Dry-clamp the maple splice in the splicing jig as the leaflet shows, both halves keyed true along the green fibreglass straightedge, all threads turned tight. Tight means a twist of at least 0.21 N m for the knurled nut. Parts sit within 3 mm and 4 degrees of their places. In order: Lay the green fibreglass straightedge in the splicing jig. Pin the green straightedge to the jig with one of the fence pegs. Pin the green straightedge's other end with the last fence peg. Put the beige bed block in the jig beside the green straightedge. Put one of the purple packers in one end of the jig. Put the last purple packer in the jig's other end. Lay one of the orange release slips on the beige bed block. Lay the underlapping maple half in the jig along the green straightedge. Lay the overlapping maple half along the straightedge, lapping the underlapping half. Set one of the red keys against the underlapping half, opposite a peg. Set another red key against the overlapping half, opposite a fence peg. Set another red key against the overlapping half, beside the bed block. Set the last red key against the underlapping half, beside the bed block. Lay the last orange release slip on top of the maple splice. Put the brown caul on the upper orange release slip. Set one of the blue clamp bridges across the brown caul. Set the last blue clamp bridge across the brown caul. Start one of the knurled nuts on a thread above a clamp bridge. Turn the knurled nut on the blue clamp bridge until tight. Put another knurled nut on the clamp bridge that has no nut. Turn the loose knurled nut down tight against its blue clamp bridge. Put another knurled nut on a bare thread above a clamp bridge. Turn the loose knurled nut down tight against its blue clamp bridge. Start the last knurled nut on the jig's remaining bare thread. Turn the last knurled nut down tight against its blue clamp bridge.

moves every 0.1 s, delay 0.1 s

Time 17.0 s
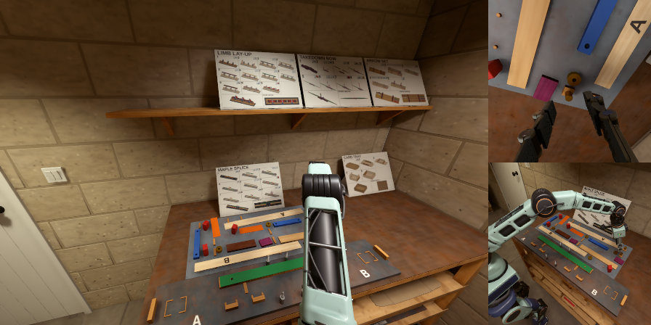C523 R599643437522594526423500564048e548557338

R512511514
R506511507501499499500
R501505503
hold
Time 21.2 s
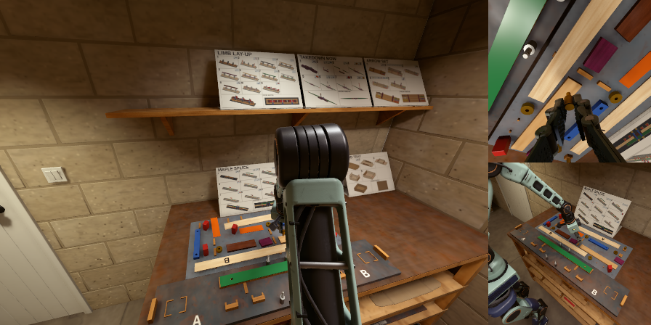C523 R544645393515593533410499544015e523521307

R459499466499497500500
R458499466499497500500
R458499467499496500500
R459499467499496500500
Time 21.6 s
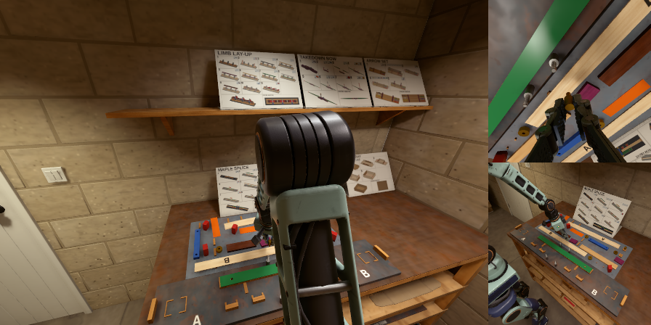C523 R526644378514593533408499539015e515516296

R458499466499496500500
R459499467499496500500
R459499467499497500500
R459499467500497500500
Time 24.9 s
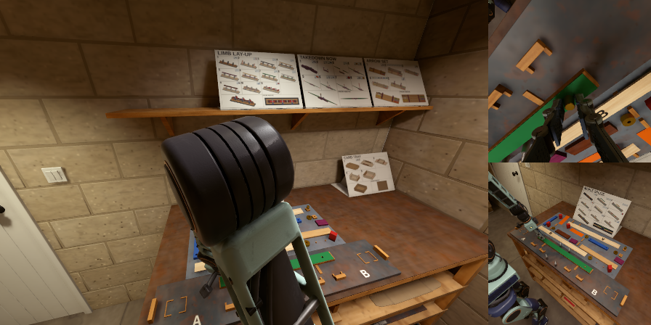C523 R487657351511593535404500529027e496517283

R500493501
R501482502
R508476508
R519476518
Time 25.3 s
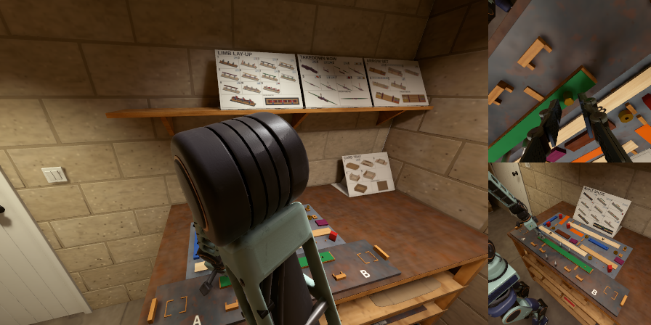C523 R488653351511593535404500529031e500515282

R528483527501500500500
R535492533
R537499537
R538501538501500499500
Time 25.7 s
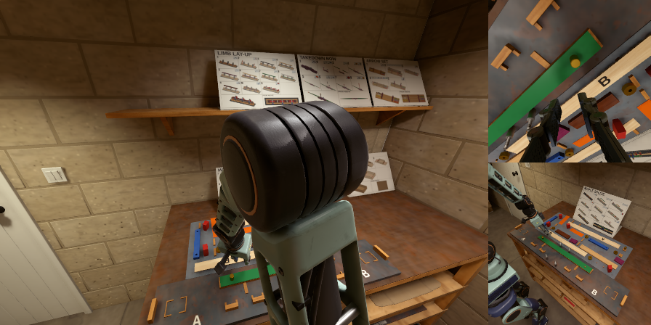C523 R499646362510593536404500529031e508513284

R538501537502500499500
R538500536
R538500537502500500500
R539500538
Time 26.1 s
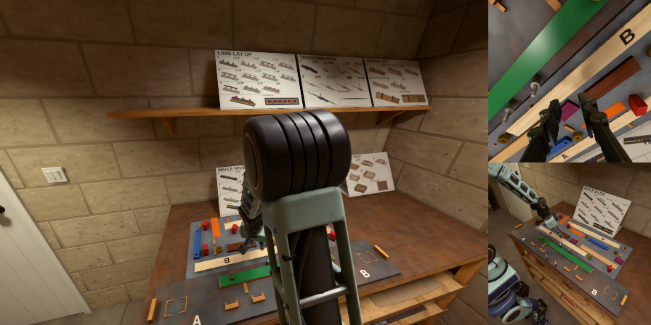C523 R516646378511592537404500529031e513516294

R538500538
R537500537502500499500
R538500537
R538500537502500500500
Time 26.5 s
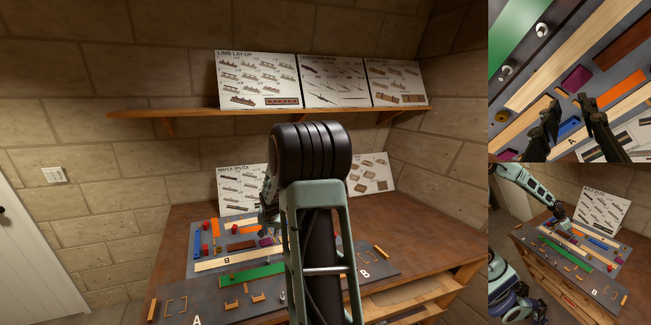C523 R533646395512592538404500529031e521520306

R538501537502500500500
R539501537
R538500537502500499500
R538500537
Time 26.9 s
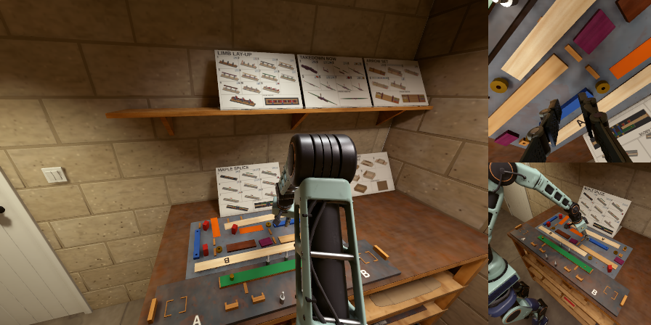C523 R550646411512591539404500529031e532527316

R537500537502500500500
R537501537502500500500
R538501537502500499500
R539500538502500499500
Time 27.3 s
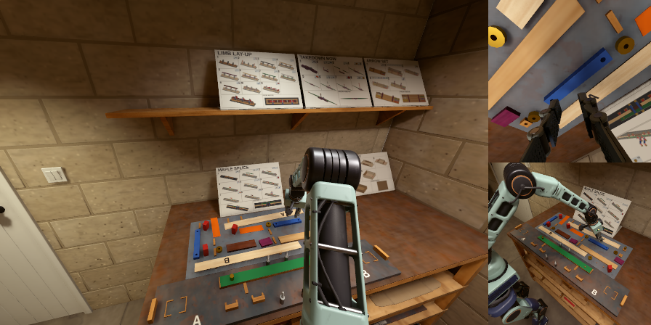C523 R567646427512590541404500529031e543537325

R538500538
R538501538502500500500
R537501537503500499500
R534500535
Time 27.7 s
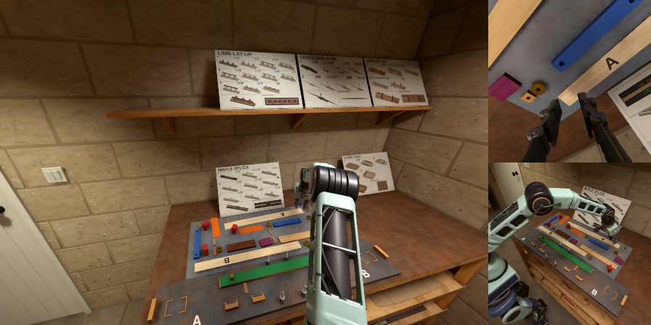C523 R584647443512590542404500529031e553553335

R529499531
R524500525
R517500517502500499500
hold
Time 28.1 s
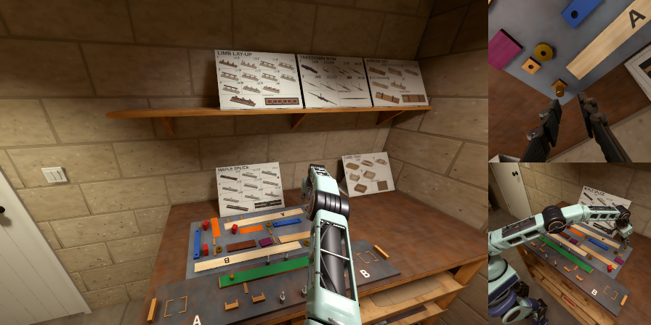C523 R597647456513589543404500529031e558577343

hold
R500499502
hold
hold
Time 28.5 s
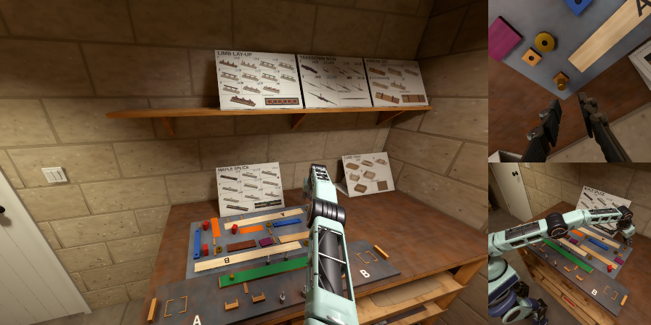C523 R599647458513589544404500529031e559583345

R503507499
R505516497501500500500
R506523497
R504522498501501501500
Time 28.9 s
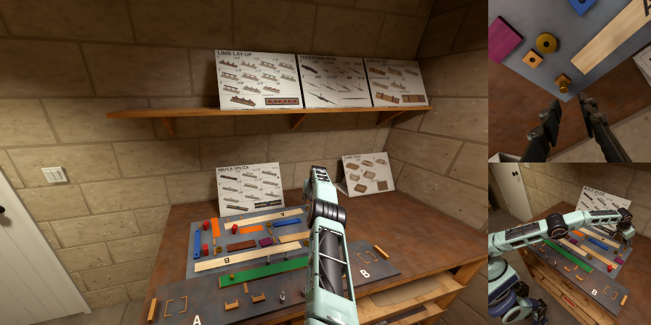C523 R600650457514588545404500529031e559582344

R501519499
R500515499500500500500
R500508500
hold
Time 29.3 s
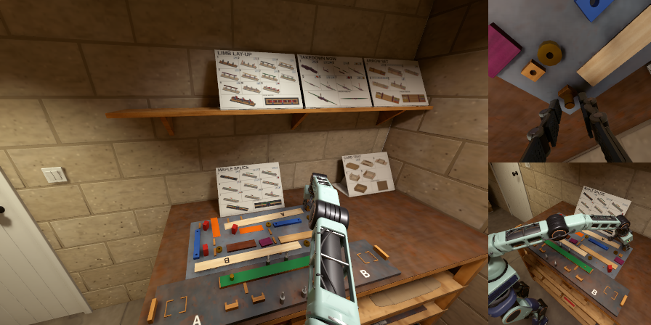C523 R601659457513588545404499529031e560584344

hold
hold
hold
R500500500500500500476
hold
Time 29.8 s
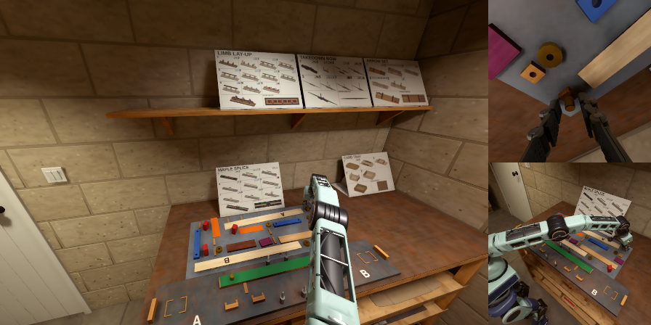C523 R601659457513588545404499529031e560585344

hold
hold
hold
hold
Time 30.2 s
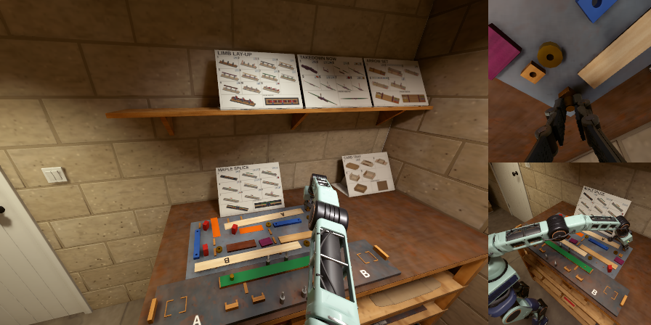C523 R601659457513588545404499529015e560585344

R500498499
R500489498
R500479495
R498478483
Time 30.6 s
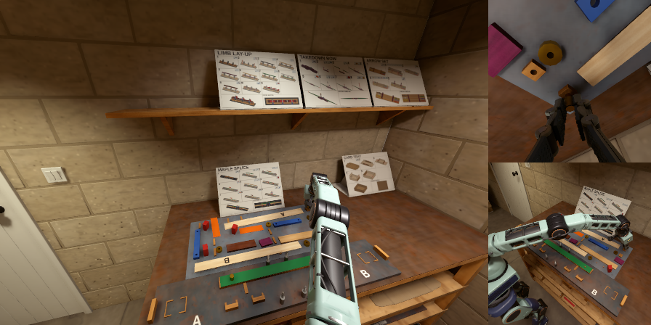C523 R601656456513588545404500529014e560582343

R496483471
R494489460
R491495452e502445469
R491499449
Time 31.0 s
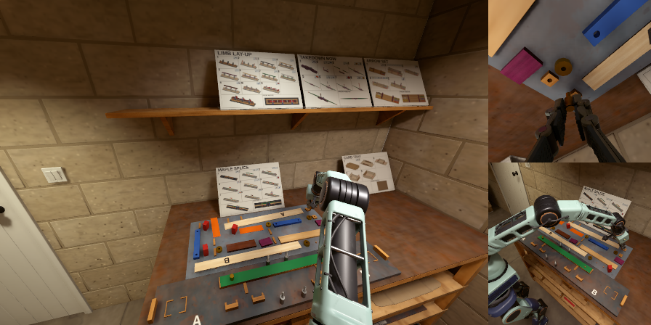C523 R599650443514587546404500529014e561560335

R490499448
R491499447
R491499448
R491499449
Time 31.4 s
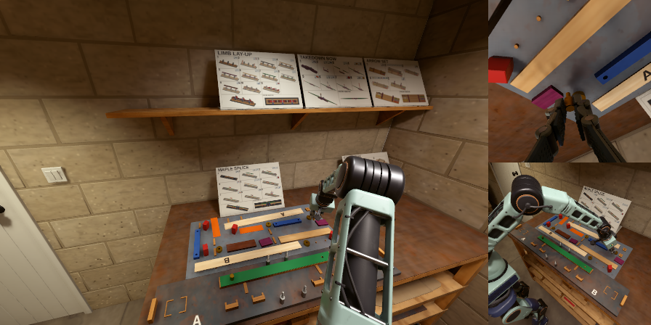C523 R595649420514588546404500529014e560540321

R491500449
R491500449498500500500
R491499448
R491498448
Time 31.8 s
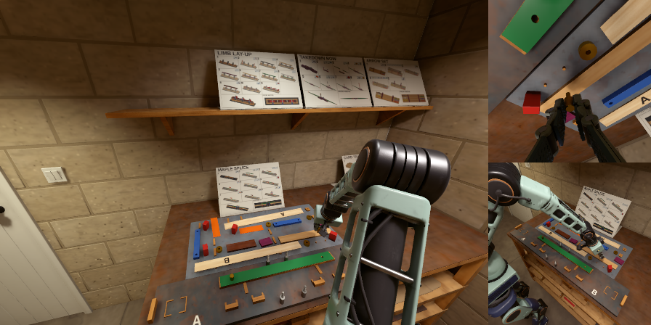C523 R591648398514588546404500529014e558528308

R492499449
R492500454
R493500462
R495506474
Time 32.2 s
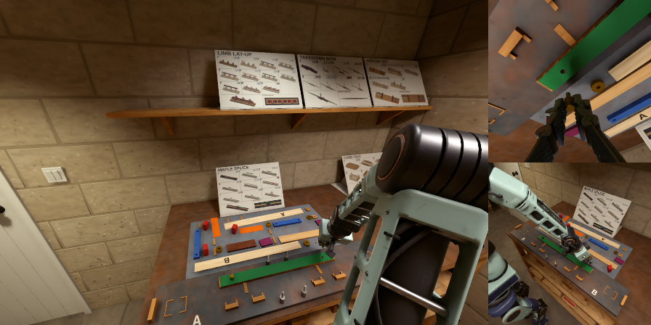C523 R587647377515588545404501529014e556520294

R497512485
R499511494
hold
hold
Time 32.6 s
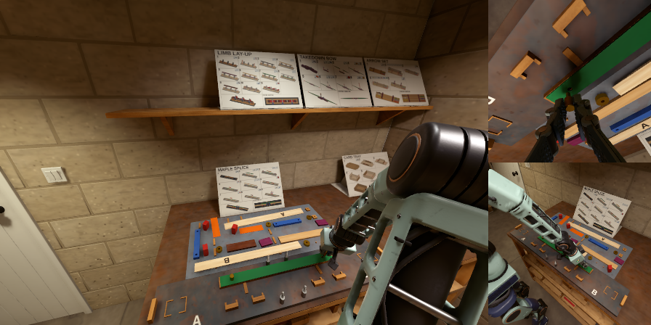C523 R586651371514588545404500529014e557519290

hold
R498504502
R497508503
R498510502
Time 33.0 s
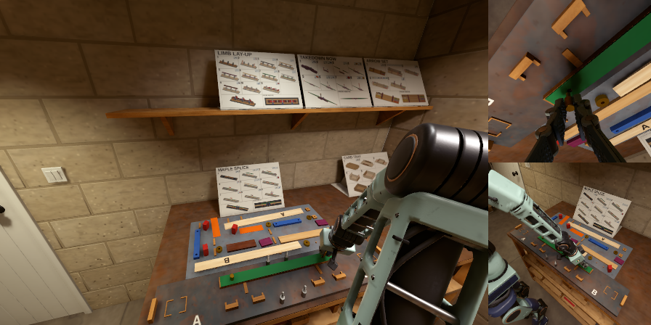C523 R586652372514588545404500529014e557519291

R499508500501500500500
R499505500
hold
hold
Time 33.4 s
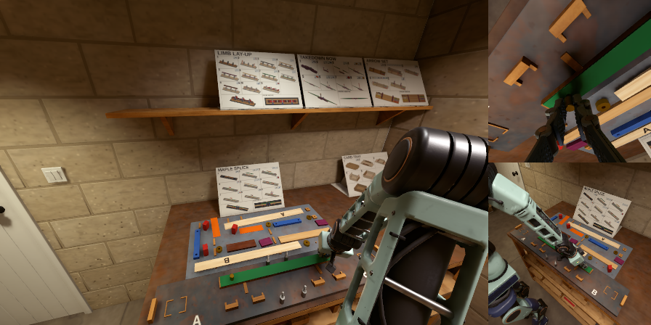C523 R586655372514588545404500529014e558521294

R500499500
hold
R500500500
R500504500
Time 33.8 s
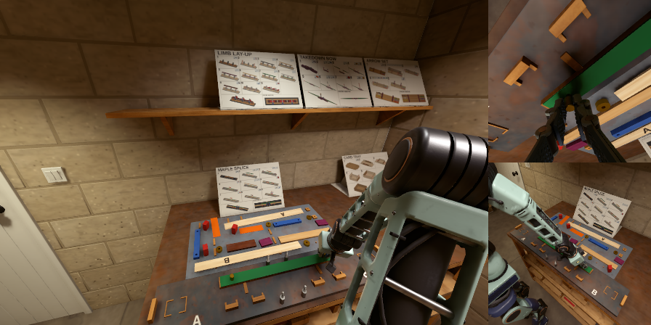C523 R586655372514588545404500529014e558521294

R500507500
hold
hold
R500500499
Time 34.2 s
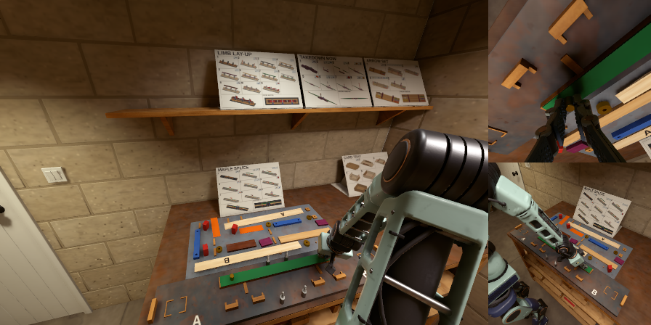C523 R586657372514588545404500529014e559522295

hold
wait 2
R500500500500500500540
hold
hold
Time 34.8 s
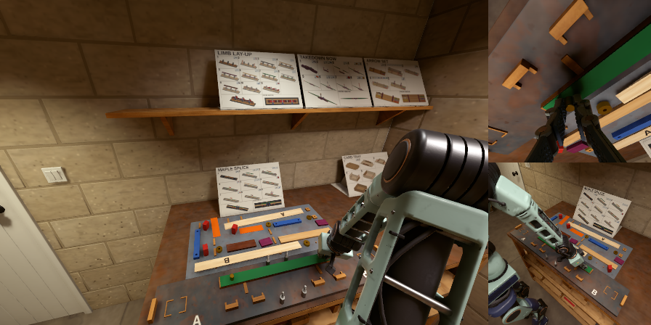C523 R586657372514588545404500529017e559522295

hold
hold
hold
hold
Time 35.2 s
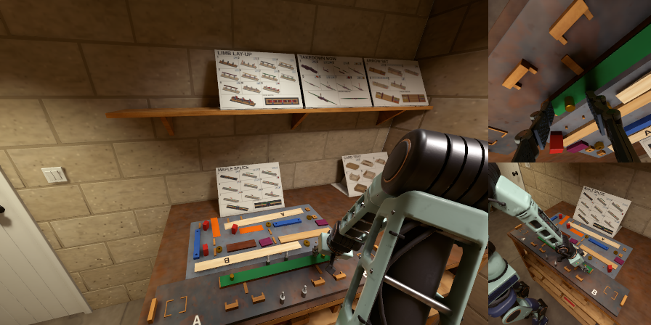C523 R586657372514588545404500529055e559522295

hold
R500494501499501500500
R500483503499502501500
R499479509498507504500
R499481518495514509500
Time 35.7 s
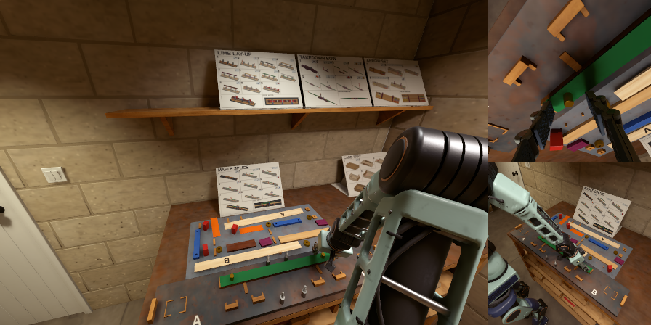C523 R586653372514588545405500530055e557520293

R497485528493520512500
R496489532491523512500
R495492532491524511500
R496493531491525510500e494517532
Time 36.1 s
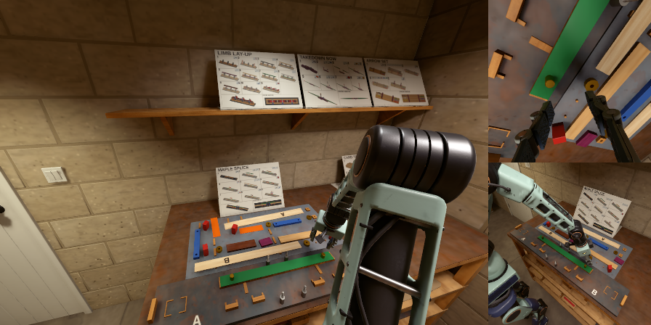C523 R584646383510594532418489556055e550521301

R497493530490525509500
R497492531490525507500
R496493532490525506500
R496493530491525505500
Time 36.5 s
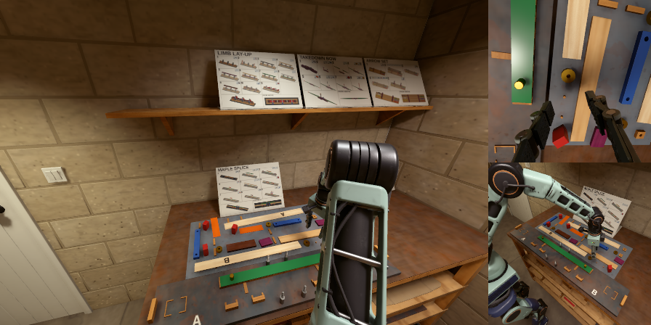C523 R583643396505599515446490584055e548530316

R497494526492521504500
R498495519494515503500
R499497511497510501500
R499499505
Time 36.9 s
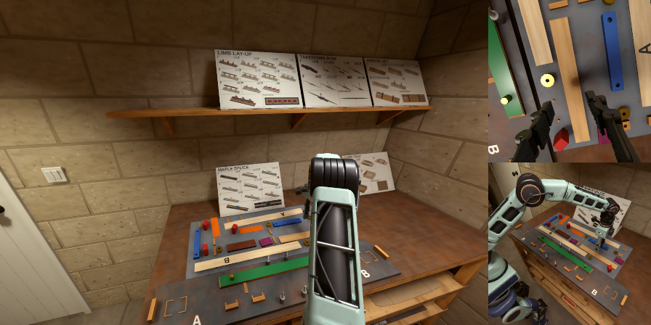C523 R581640407500600501475499597055e547544330

hold
hold
hold
R501509500
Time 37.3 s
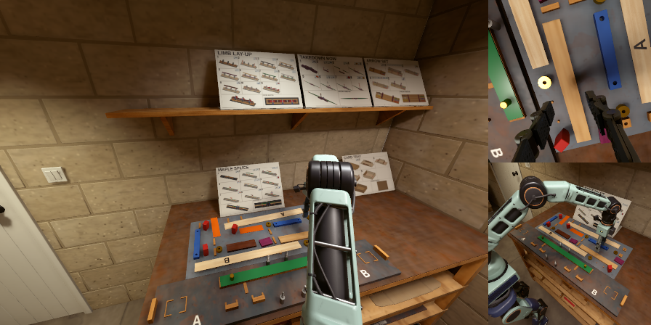C523 R581640409501600500479500598055e547545331

R501520500
R501531500
R501535500501500500500
R500534500
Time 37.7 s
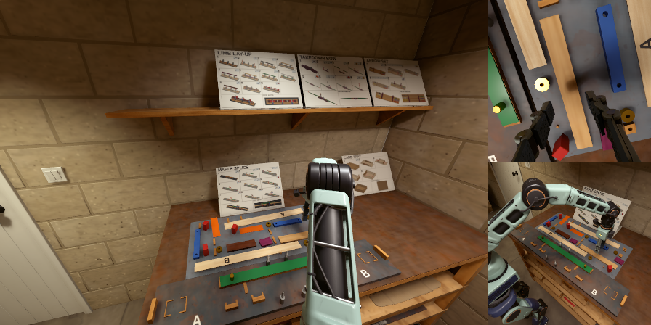C523 R581648409500600500478500598055e548548333

R500529499
R500522500
R500515500
R500508500
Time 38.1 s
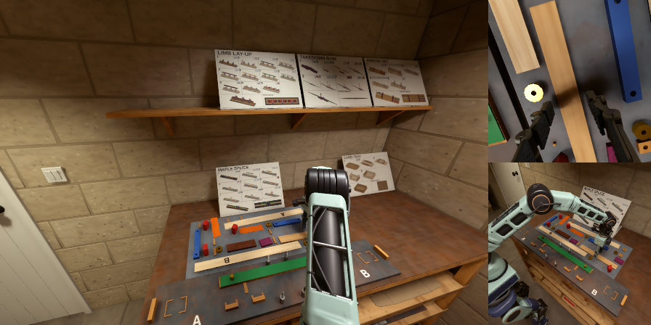C523 R581661409500600501478499598055e549552336

hold
hold
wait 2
R500500500500500500472
hold
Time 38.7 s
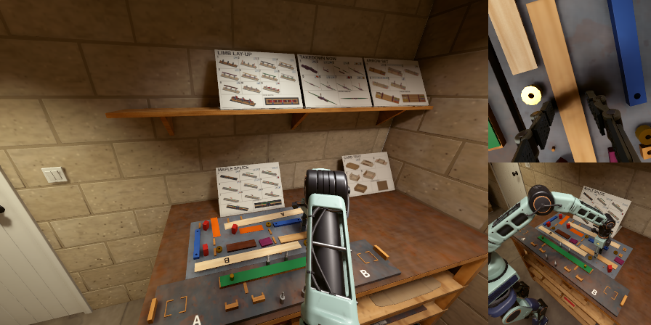C523 R581663409500600501478499598055e549553336

hold
hold
hold
hold
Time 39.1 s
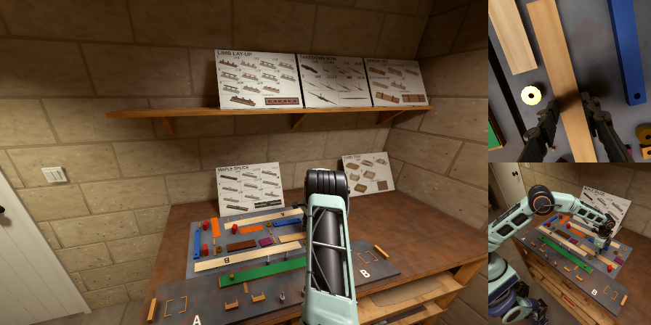C523 R581663409500600501478499598037e549553336

R500493500
R500482500
R498468497
R495458492501500501500
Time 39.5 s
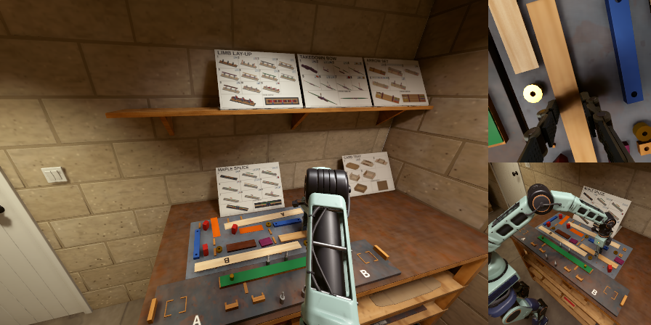C523 R581659409500600501478499598037e548551335

R488461482502500501500
R478473469504500501500
R471486460505499501500
R469494455505499502500
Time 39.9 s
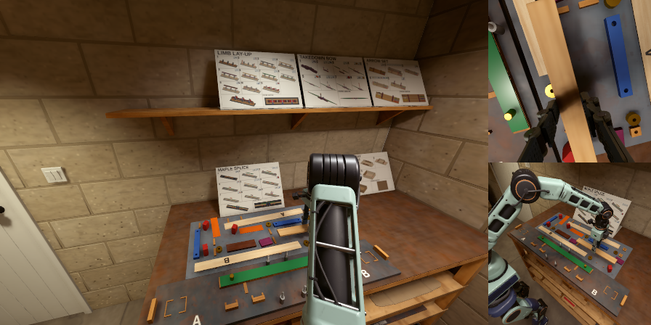C523 R576644401500600505478495598037e544536324

R469499455505500502500
R469500455505500502500
R468499455504500502500
R469499455504500502500
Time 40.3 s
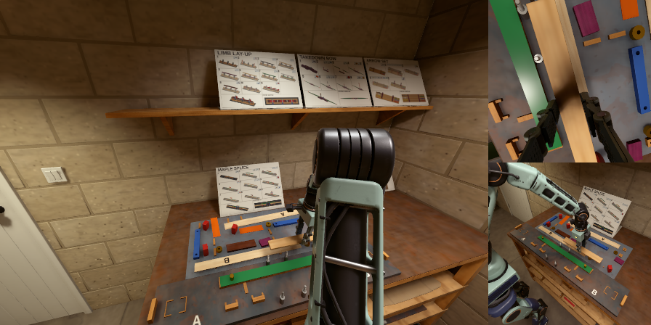C523 R562643382498599515478485596037e538521305

R469500456505499502500
R469500456505499502500
R473506459504500502500
R476517465503500502500
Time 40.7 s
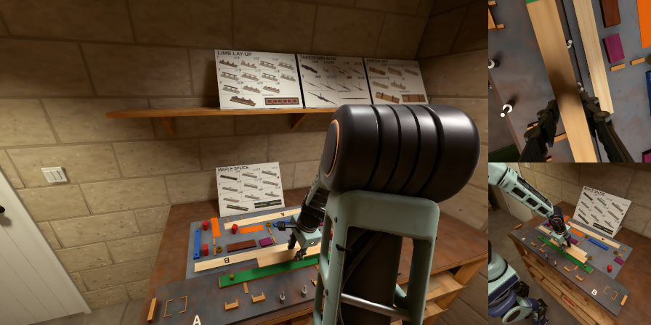C523 R548642362496597524478476594037e532512287

R483524476502500501500
R492525488
R498519496
R500508499
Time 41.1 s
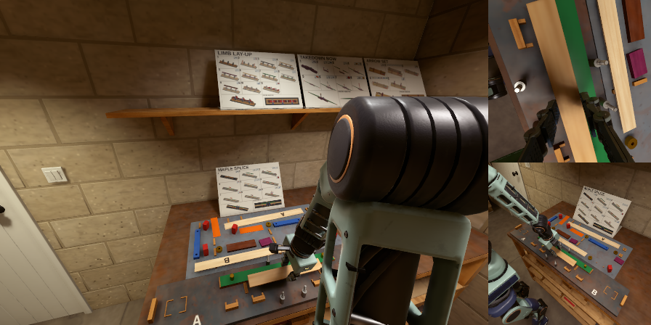C523 R541651352495596527478472594037e532512284

R500501499
hold
hold
R498504501500500502500
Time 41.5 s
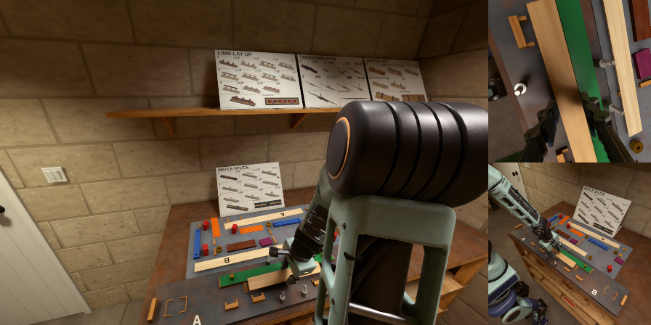C523 R541654351495596527478472594037e533512286

R497508502500500503500
R498509502
R499507501500500501500
R500505500
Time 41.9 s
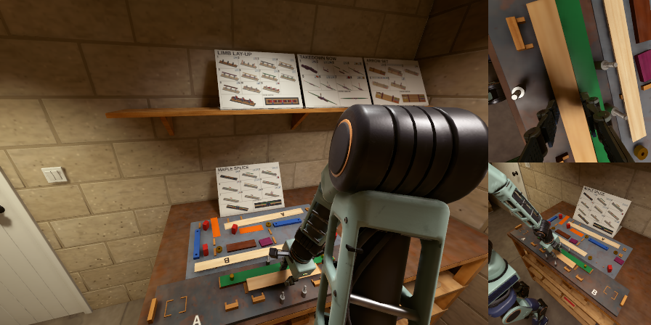C523 R540656352492596527479472594037e536513289

R501503500
R502502501
R503501501
R503501501500500499500
